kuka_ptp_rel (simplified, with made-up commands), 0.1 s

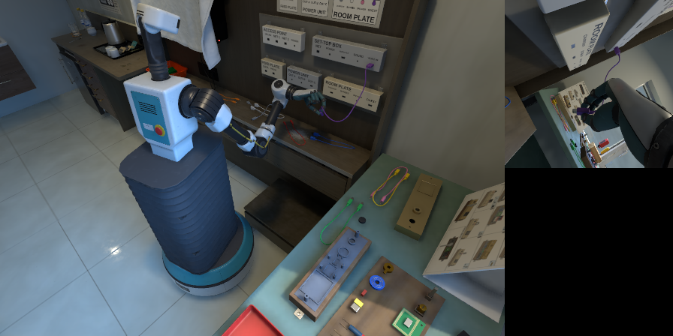R joints 31 16 91 -74 -99 36, 428 -494 973, -39 -71 -58, 30 -69 66, 4, tips 15 36 124, 24 54 125, 5 56 125, -10 43 56, -22 42 51. Torso joints 260. Base. Camera -636 -777 1643, 62 39 -68, 47 -88 -7

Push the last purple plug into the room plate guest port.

PTP_REL {A1 -0.25, A2 0.57, A3 1.35, A4 -4.25, A5 0.21, A6 2.43}
GRIP(0.0)
